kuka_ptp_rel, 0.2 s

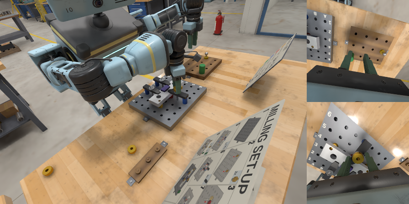R joints 127 3 -88 85 -83 93 31, 476 59 99, 0 0 -100, 78 -63 0, 42. L joints 143 74 -91 125 -71 104 -126, 379 343 168, -1 0 -100, -2 100 0, 34. Torso joints 366. Base. Camera 812 -376 508, -58 49 -65, 73 66 -15

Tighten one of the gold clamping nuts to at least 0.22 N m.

R: PTP_REL {A1 -0.61, A2 0.03, A3 0.34, A4 0.00, A5 -0.48, A6 0.24, A7 -24.37}
L: PTP_REL {A1 -0.22, A2 0.08, A3 -0.17, A4 0.10, A5 -0.20, A6 -0.21, A7 -0.05}
SET_torso({t1 1.6})
